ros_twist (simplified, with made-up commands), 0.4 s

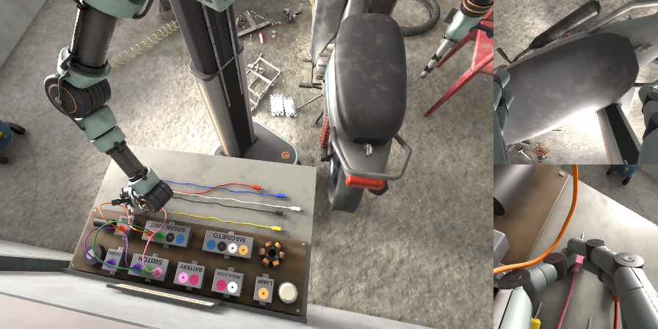R -33 -584 18, -67 -37 -64, -70 59 39, 0, tips 0 -7 145, 12 0 145, -12 13 148. L 502 326 221, 0 0 -100, 0 -100 0, 126, tips 0 75 145, 12 -74 147, -12 -74 147. Base. Camera 501 -447 844, -32 24 -91, 76 64 -10

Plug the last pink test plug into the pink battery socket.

right_twist: {linear: {x: 0.000, y: 0.000, z: 0.002}, angular: {x: 0.00, y: 0.00, z: 0.00}}
right_gripper: {position: 0.000}
right_thumb: {thumb_x: 0.000, thumb_y: -0.001, thumb_z: 0.003}
right_index: {index_x: 0.000, index_y: 0.002, index_z: 0.002}
right_middle: {middle_x: 0.000, middle_y: 0.001, middle_z: 0.001}
left_twist: {linear: {x: 0.000, y: 0.000, z: 0.000}, angular: {x: 0.00, y: 0.00, z: 0.00}}
left_gripper: {position: 0.126}
left_thumb: {thumb_x: 0.000, thumb_y: 0.000, thumb_z: 0.000}
left_index: {index_x: 0.000, index_y: 0.000, index_z: 0.000}
left_middle: {middle_x: 0.000, middle_y: 0.000, middle_z: 0.000}
cmd_vel: {linear: {x: 0.000, y: 0.000}, angular: {z: 0.000}}
